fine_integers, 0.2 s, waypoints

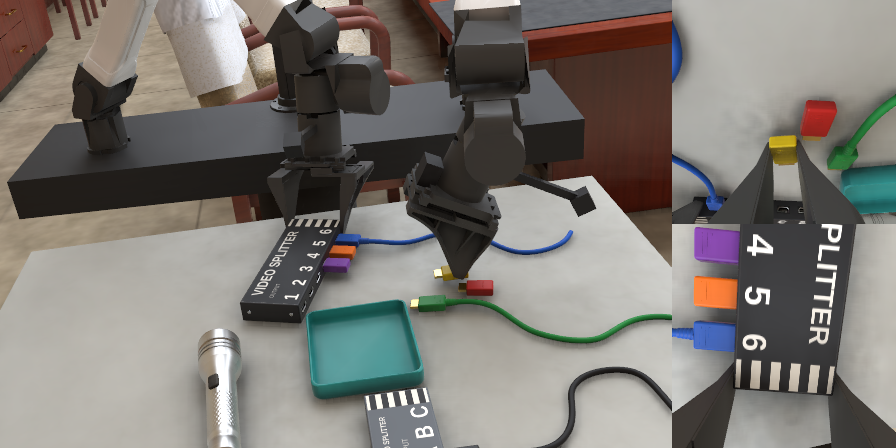R 334 34 19, 19 -6 -98, -26 -96 0, 70. L 474 205 22, -4 -45 -89, 100 -1 -4, 19. Camera 1270 110 513, -88 -5 -47, 1 99 -11
33427,3437,1930,30682,-4125,3138,6993,47413,20524,2248,19806,19725,-5118,1884

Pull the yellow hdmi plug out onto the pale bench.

33565,3461,1931,30724,-3511,3311,5964,48017,16920,4658,19588,17479,-6739,877
